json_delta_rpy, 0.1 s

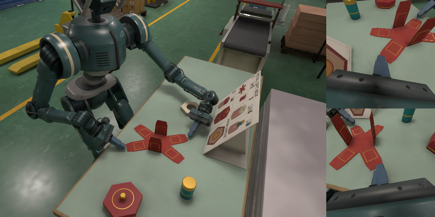R 376 -188 21, 71 41 -57, 57 -81 13, 0. L 559 81 23, 6 -82 -57, -98 6 -19, 0. Base. Camera 864 -609 771, -44 63 -63, 78 62 8

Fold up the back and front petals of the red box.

{"right": {"position": {"x": 1.0, "y": 1.5, "z": -2.6}}, "left": {"position": {"x": -1.1, "y": -1.3, "z": -1.9}}}
